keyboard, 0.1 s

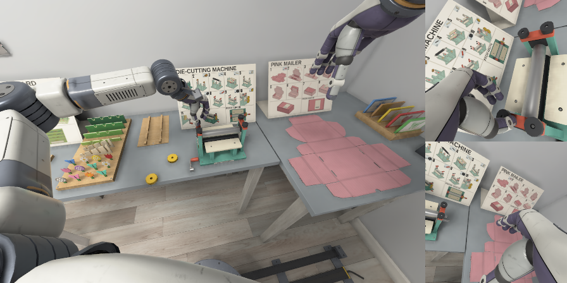R 232 135 308, 0 100 0, 23 0 97, 96, tips 15 -12 123, 21 106 124, 4 106 125, -13 107 122, -28 104 102. L -52 370 483, 0 100 -1, -63 0 -78, 32, tips 27 -20 125, 24 -66 125, 6 -68 126, -10 -40 66, -21 -39 60. Base. Camera 540, 0 72 69, 100 0 0

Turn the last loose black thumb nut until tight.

L> s18 x5
